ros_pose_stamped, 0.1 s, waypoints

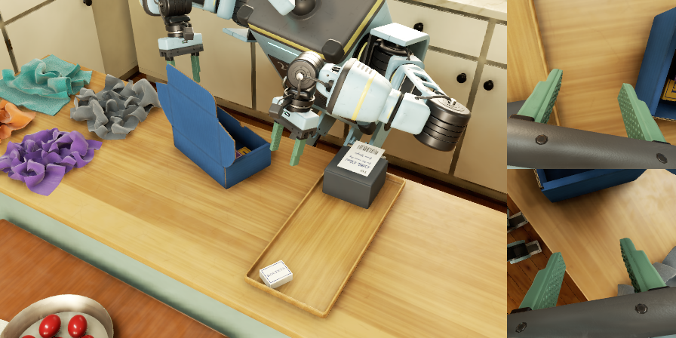R 411 -180 119, 21 31 -93, 97 -18 16, 60. L 467 224 117, 25 -4 -97, -16 -99 0, 61. Base. Camera 1298 907 987, -55 -52 -65, -68 73 -1
right_pose: {position: {x: 0.4114, y: -0.1798, z: 0.1191}, orientation: {x: -0.747, y: -0.637, z: -0.183, w: 0.050}}
right_gripper: {position: 0.0600}
left_pose: {position: {x: 0.4673, y: 0.2245, z: 0.1168}, orientation: {x: 0.988, y: -0.080, z: 0.130, w: 0.010}}
left_gripper: {position: 0.0611}
base: {forward: 0.0000, left: 0.0000, turn_left: 0.000}

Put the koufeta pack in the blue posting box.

right_pose: {position: {x: 0.4123, y: -0.1799, z: 0.1191}, orientation: {x: -0.749, y: -0.635, z: -0.183, w: 0.049}}
left_pose: {position: {x: 0.5244, y: 0.2979, z: 0.1172}, orientation: {x: 0.987, y: -0.102, z: 0.127, w: 0.010}}
base: {forward: 0.0003, left: 0.0003, turn_left: 0.000}
